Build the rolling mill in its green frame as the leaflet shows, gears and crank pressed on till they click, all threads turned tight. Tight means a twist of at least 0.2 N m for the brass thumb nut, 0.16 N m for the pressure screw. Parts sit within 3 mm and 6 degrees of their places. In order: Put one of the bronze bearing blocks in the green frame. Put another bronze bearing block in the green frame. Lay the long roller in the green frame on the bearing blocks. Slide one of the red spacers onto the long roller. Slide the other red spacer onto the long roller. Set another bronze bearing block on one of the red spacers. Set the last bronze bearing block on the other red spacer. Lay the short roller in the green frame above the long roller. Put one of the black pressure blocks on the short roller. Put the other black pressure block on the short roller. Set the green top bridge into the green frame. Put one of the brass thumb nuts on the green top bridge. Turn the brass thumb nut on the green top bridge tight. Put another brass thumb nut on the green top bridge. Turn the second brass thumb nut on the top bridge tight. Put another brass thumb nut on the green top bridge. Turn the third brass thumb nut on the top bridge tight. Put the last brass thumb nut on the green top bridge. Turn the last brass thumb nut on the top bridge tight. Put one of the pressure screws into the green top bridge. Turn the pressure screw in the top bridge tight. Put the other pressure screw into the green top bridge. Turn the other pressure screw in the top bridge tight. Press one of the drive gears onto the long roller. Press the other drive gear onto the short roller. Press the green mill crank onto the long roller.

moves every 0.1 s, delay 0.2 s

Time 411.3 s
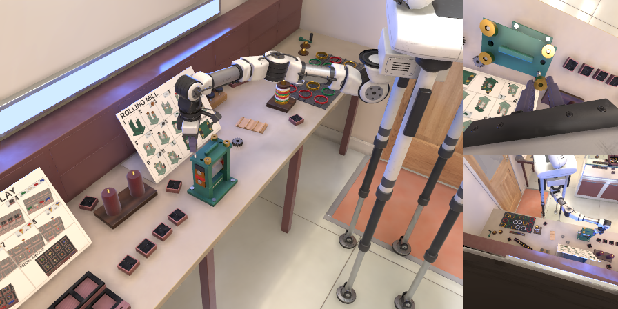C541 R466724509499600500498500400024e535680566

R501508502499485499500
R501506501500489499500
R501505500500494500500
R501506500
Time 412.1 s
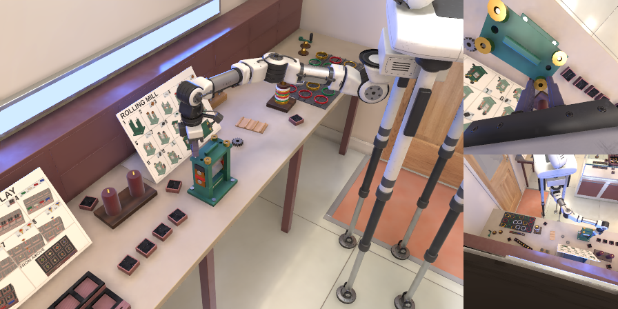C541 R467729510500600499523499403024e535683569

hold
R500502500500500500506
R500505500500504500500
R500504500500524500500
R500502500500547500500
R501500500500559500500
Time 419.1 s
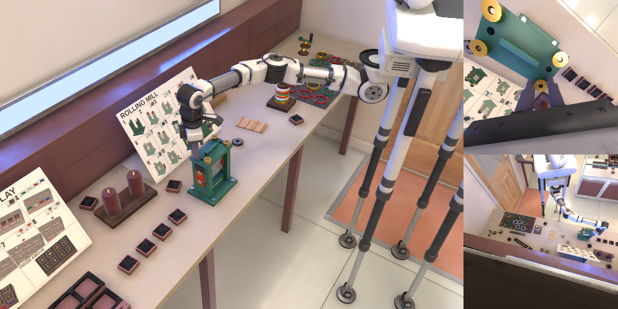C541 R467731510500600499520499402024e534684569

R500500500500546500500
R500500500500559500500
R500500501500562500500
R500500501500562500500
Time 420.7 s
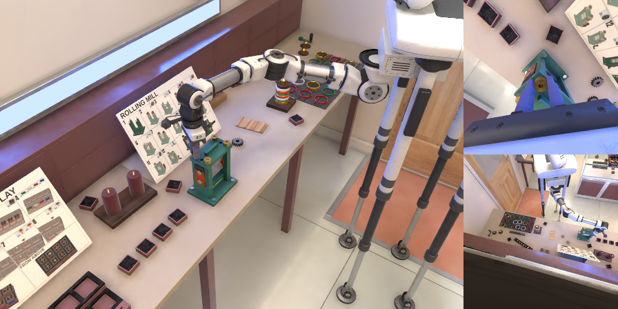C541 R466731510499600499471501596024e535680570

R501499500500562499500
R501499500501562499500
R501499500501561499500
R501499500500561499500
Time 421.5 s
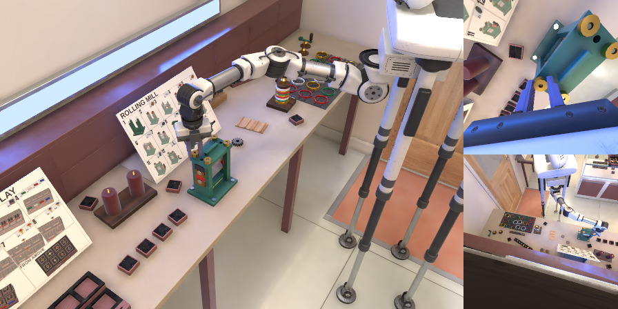C541 R467731510500600499599501512024e536677569

R500499500500515500500
hold
hold
hold
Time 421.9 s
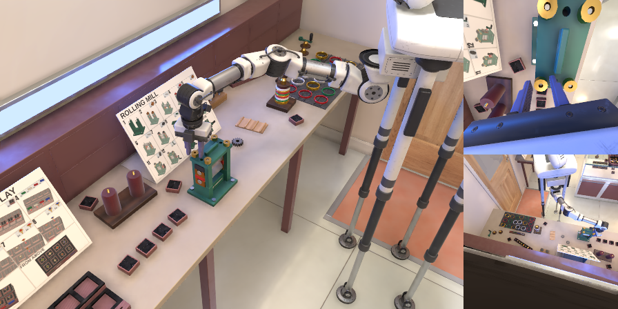C541 R467731510500600499595500468034e536675569

hold
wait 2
R500501500500475500500
R500500500500451500500
R500500500499440500500
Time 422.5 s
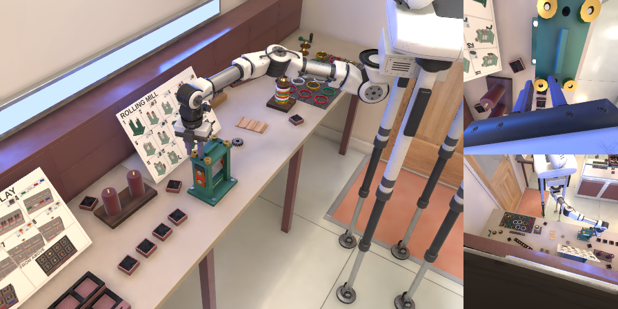C541 R467731510500600499596500470029e536675568

R500500500499439500500
R500501500500438501500
R500500500500438501500
R500500500500439500500
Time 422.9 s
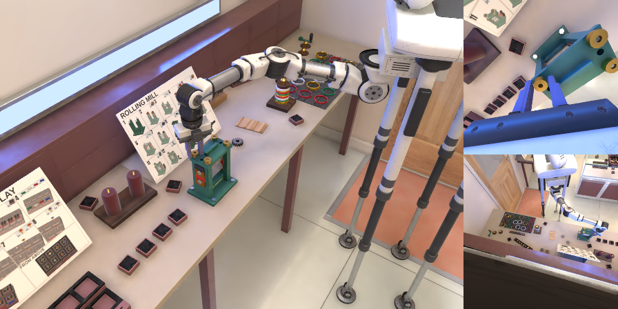C541 R467731510500600499591500542029e535677569

R500500501500439500500
R500500500499439500500
R500500500499439500500
R500500500500439500500
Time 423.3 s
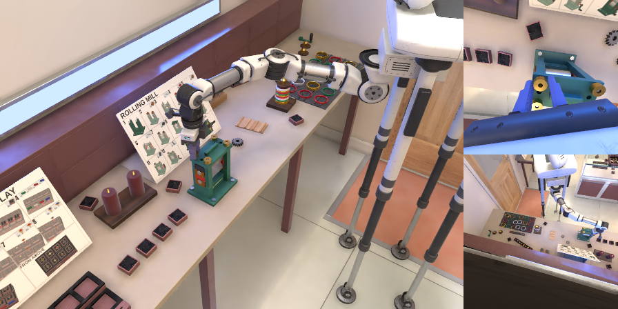C541 R467731510500600499515501599029e535679569

R500500499500438501500
R500500500500438501500
R500500501499439500500
R500500500500439500500
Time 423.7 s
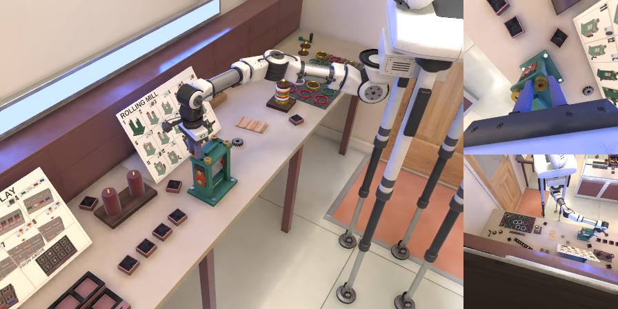C541 R467731510500600499434500575029e535680569

R500500500500439500500
R500500500500439500500
R500500500499439500500
R500500500499438500500
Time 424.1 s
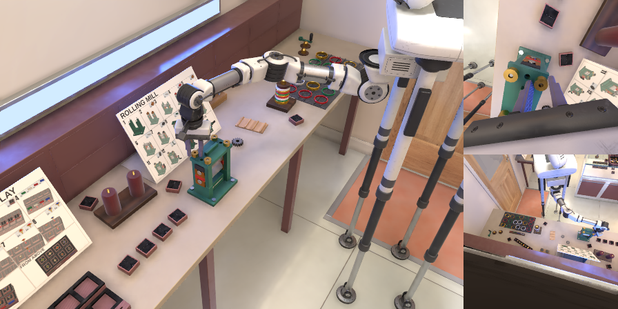C541 R467731510500600499400500498029e535681569

R500500500500438500500
R500501500500439500500
R500501500500439500500
R500500500500439500500
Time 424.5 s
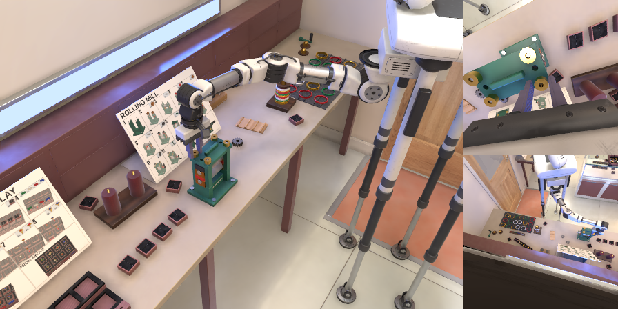C541 R467731510500600499438499422029e535683570

R500500500499443500492
R500500499499463500500
R500500500500485501500
hold
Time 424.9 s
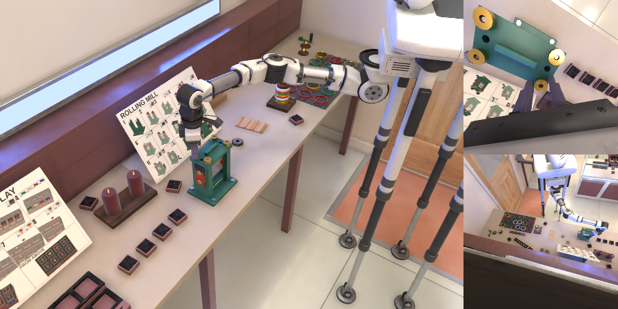C541 R467732510501600499514499401029e534684569

R500500500500504500500
R500500500500524499495
R500500500500546500500
R500500500500559500500
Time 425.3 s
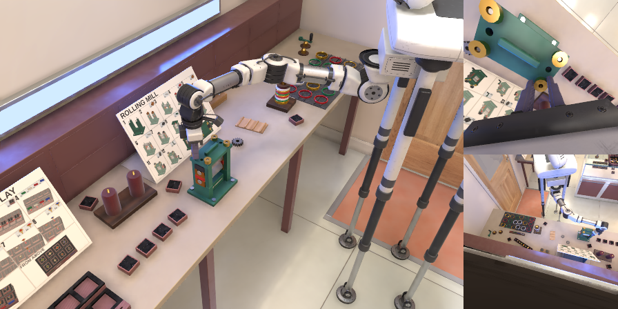C541 R467732510500600499515499401024e534684570

R500500501500561500500
R500500501500561499500
R500500501501562499500
R500500501501562499500
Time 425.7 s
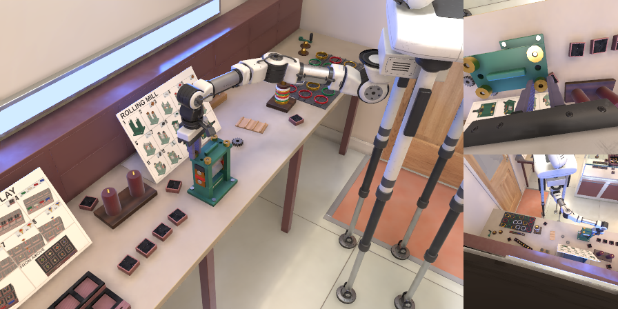C541 R467732510500600499439499421024e535683570

R500500501501562500500
R500500501500561500500
R500499501500561500500
R500499501501561499500
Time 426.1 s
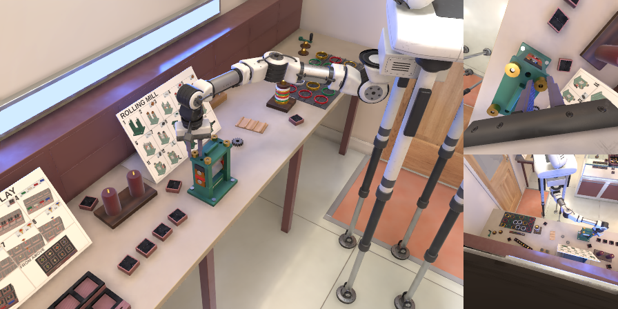C541 R467732510500600499401500486024e535682569

R501499501501562499500
R501499501501562499500
R501499501500561500500
R501499501501561500500
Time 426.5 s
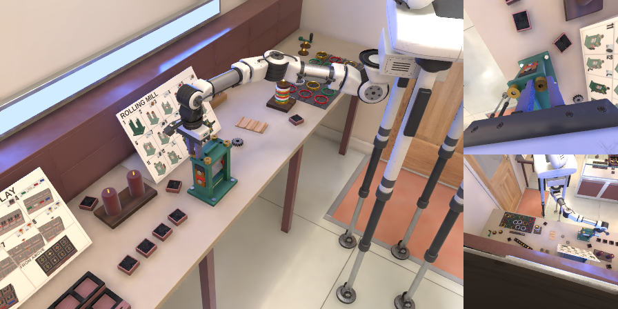C541 R466732510500600499433501575024e535681569

R501499501501562499500
R501499500500562499500
R501499500500561500500
R501499500501561500500
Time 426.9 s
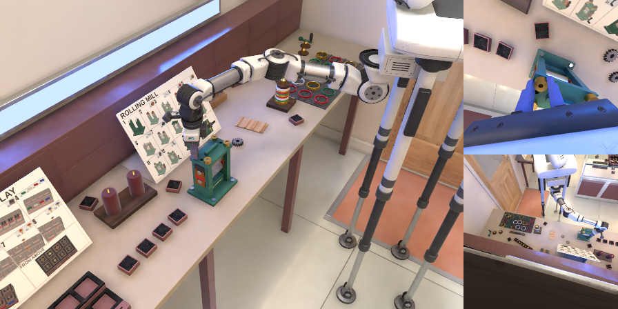C541 R466732510500600499514501599024e535679569

R501499500501561499500
R501499500500562499500
R501499500500562499500
R501499500500561499500
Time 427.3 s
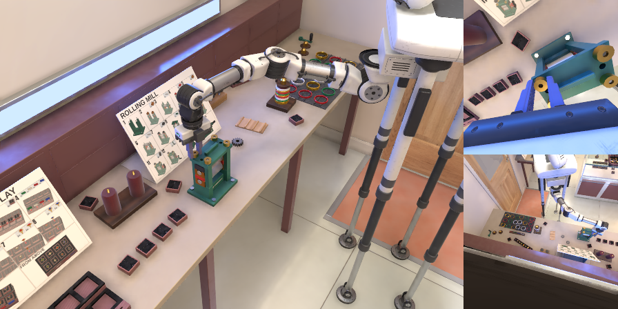C541 R466732510500600499585501553024e535678569

R501499500501557499510
R500499500501537500506
R500499500500515500500
hold
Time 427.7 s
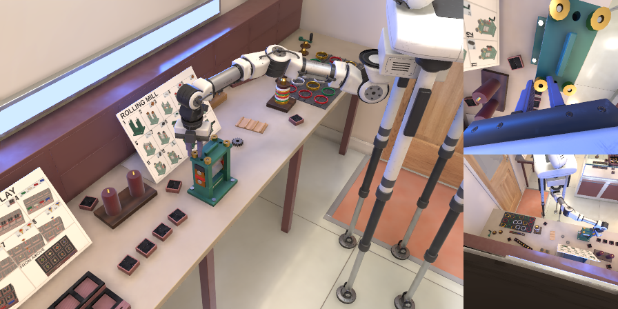C541 R467732510500600499596500474024e536676569

hold
hold
hold
hold
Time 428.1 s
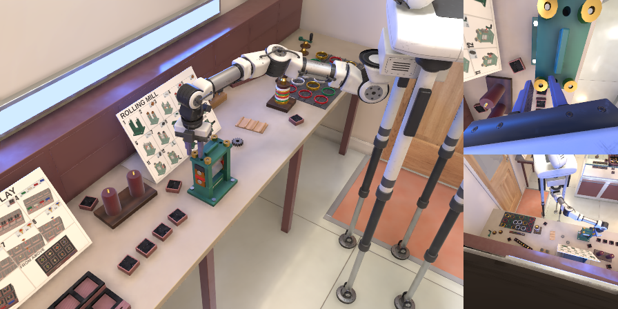C541 R467731510500600499595500468030e536675569

R500500500500476500500
R500500500500452500500
R500501500500440500500
R501501500500439500500
R500500500500438500500
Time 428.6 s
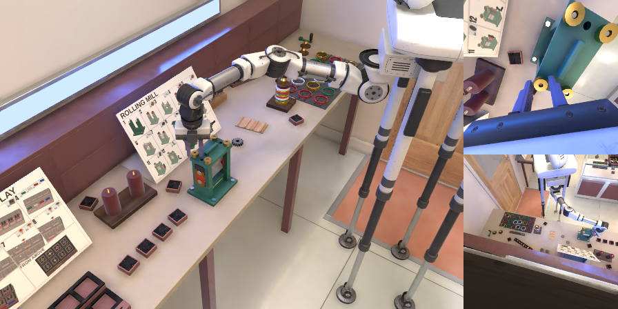C541 R466731510500600499600500500030e536676569

R500500500499438501500
R500500500499439500500
R500500501500439500500
R500500500500439500500
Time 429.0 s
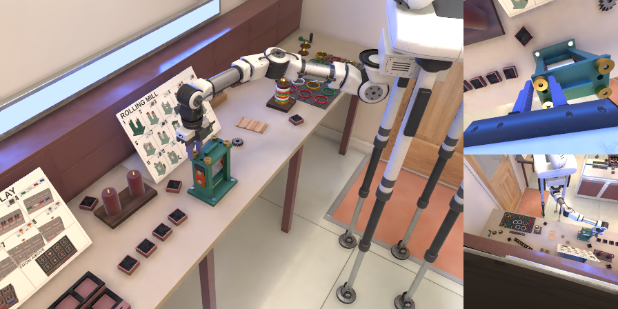C541 R467732510500600499564501577030e535678569

R500500500499438501500
R500500500499438501500
R500500500500439500500
R500500500500439500500
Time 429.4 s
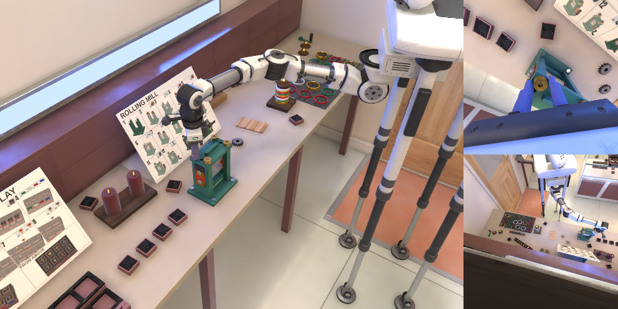C541 R467732510500600499472501596030e535680569

R500501500500439500500
R500500500499439500500
R500500500499439500500
R499500500500438501500
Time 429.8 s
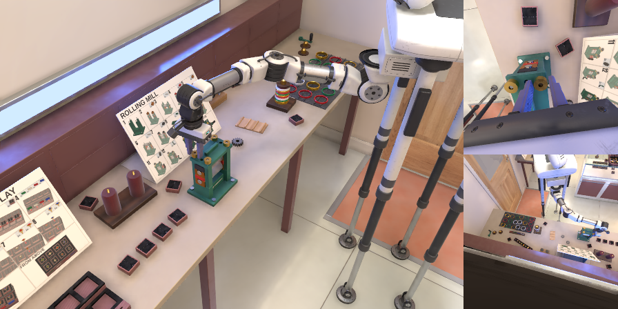C541 R467732510500600499408500540030e535681569

R500500500500438501500
R500500500500439500500
R500500500500439500500
R500500500500439500500
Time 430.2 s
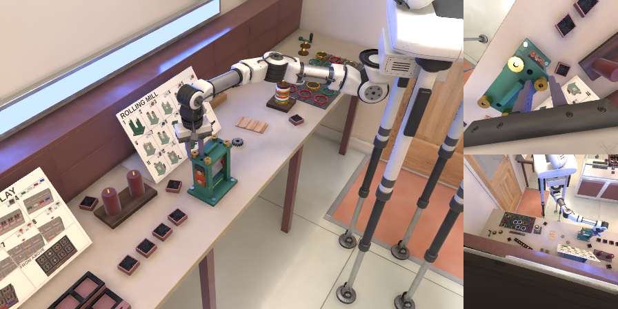C541 R467732510500600499406499465030e535682570

R500500500500439500500
R500500500499439500500
R500500500499442500491
R500500500500462500500
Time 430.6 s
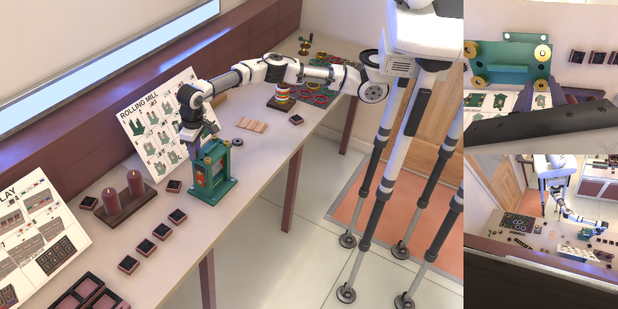C541 R467732510500600499476499403030e534683570

hold
hold
R500500500500504500500
R500500500500524500496
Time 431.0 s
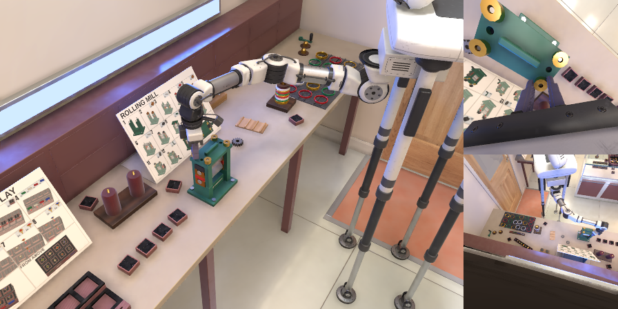C541 R467732510500600499520499402024e534684570

R500500500500547500500
R500500500500559500500
R500500501500561499500
R500500501500561499500
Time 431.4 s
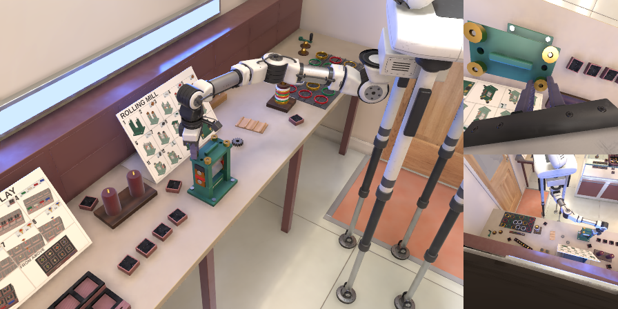C541 R467732510500600499477499403024e534683570

R500500501501561499500
R500500501501562500500
R500500500501562500500
R500500500501561500500
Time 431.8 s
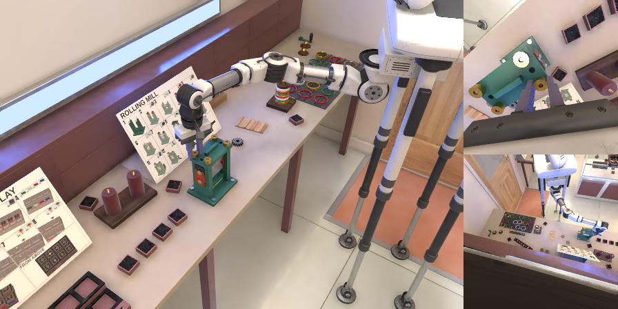C541 R467732510500600499416499445024e535682570

R500500501500561499500
R500500501500562499500
R500500501501562500500
R501500501501561500500
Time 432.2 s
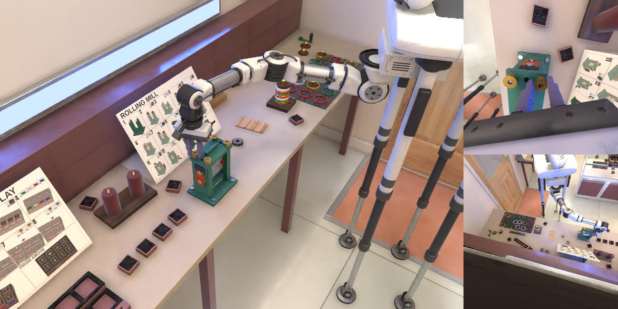C541 R467732510500600499408501539024e535681569

R501500500501561500500
R501500501500561499500
R501500500500562499500
R501500500500562499500
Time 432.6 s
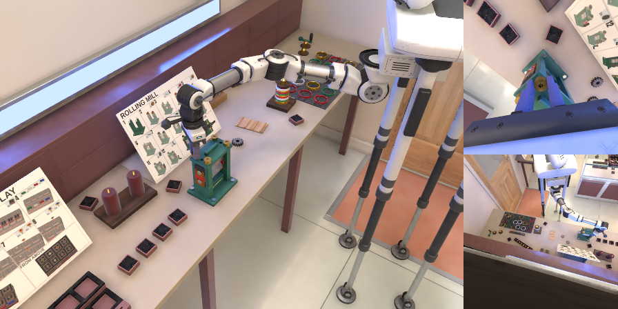C541 R466732510500600499461501592024e535680570

R501500500501561499500
R501500501501561499500
R501500500501561499500
R501500500501561499500
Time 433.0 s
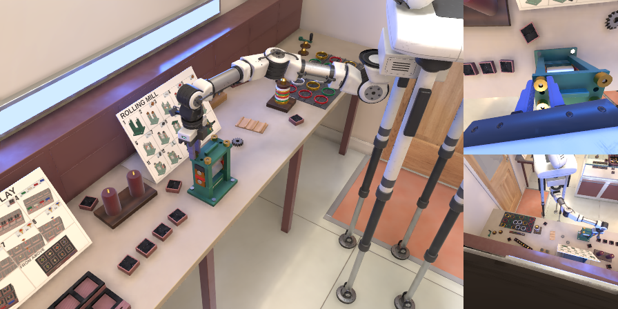C541 R466732510500600499555501584024e535678569

R501500500501562499500e501499499
R500500500500562500500
R500500500500557500510
R500500500500537500506
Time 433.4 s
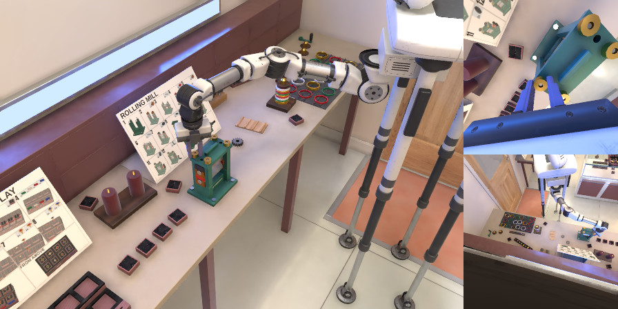C541 R467732510500600499597500523024e536677569

hold
R501500500500503499500
hold
R500500500
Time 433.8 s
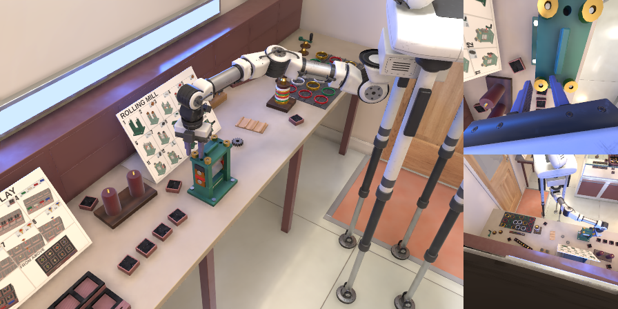C541 R466732510500600499595500468034e536676569

hold
hold
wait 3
R500500500500475501500
R500500500500451501500
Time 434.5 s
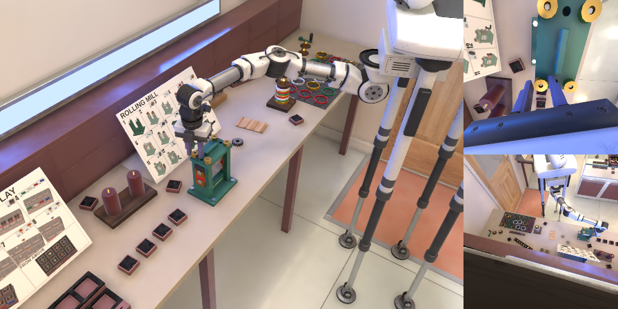C541 R467732510500600499595499468030e536676569

R500500500500440500500
R500500500500439500500
R500500499500438500500
R500500500500439500500
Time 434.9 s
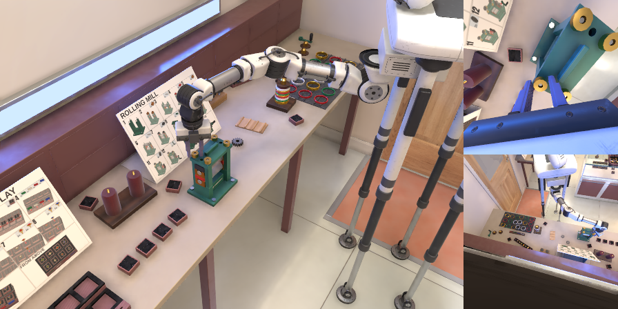C541 R467732510500600499598500522030e535677569

R500500500499439500500
R500500500499439500500
R500500501499438501500
R500500500500438501500
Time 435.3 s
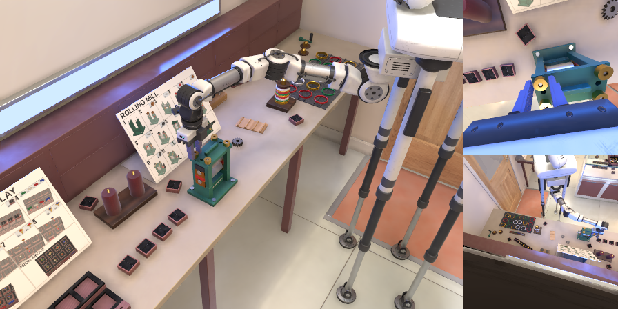C541 R467732510500600499556500583030e535679569

R500500500500439501500
R500500500500439500500
R500501501500439500500
R500501500499439500500
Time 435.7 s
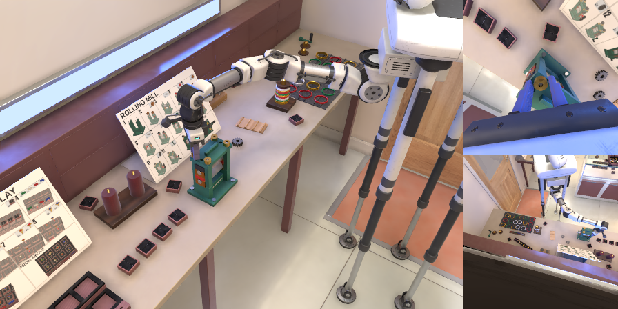C541 R467732510500600499461501592030e535680570

R500500500499439500500
R500499500500438500500
R500500500500438501500
R500500499500439500500
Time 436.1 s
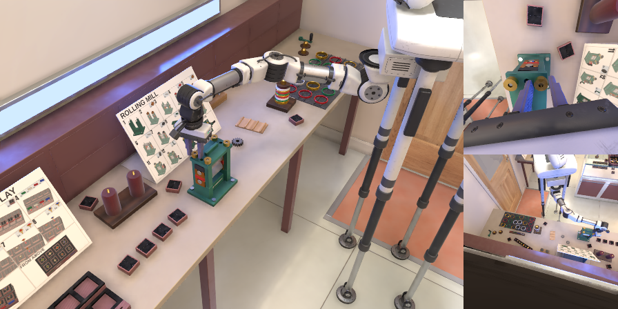C541 R467732510500600499405501530030e535682570

R499500500500439500500
R500500500500439500500
R500501501499439500500
R500500500499438500500
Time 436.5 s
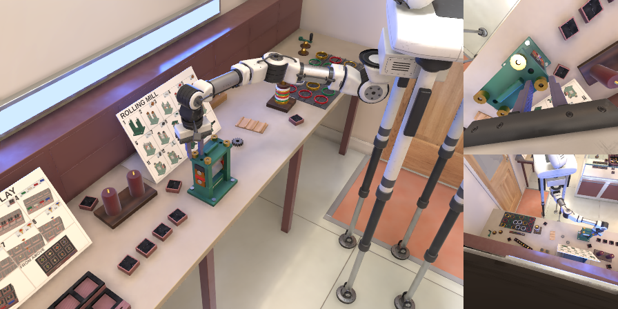C541 R467732510500600499410500456030e534683569

R500500500500438500500
R500500500500443500487
R500500500500463500500
hold
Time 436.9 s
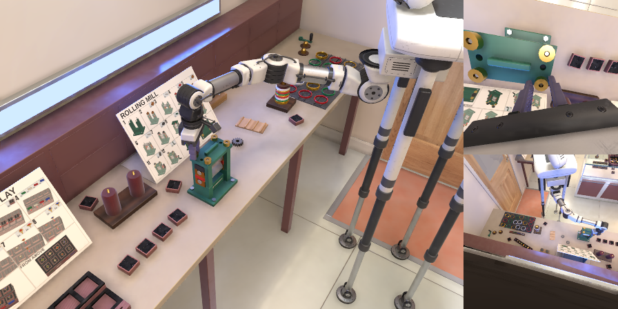C541 R467732510500600499487499401030e534684570

hold
R500500500500500500500
hold
R500500500500504500500
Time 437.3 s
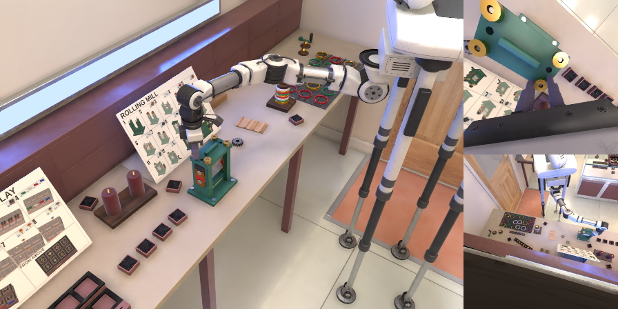C541 R467732510500600499520499402024e534684569

R500500500500523500500
R500500500500544500490
R500500500501555500500
R500500501501558500500
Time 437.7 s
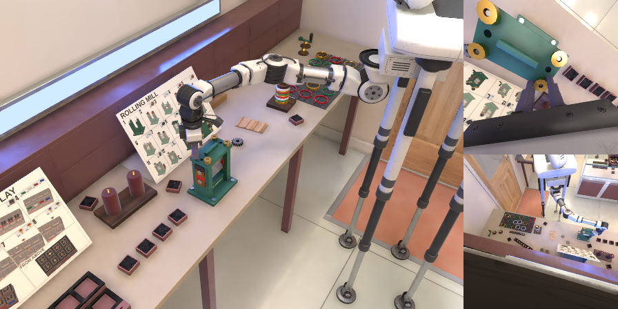C541 R467732510500600499508499400024e534684570

R500500501500558500500
R500500501500558500500
R500500501500558500500
R500500501500558499500
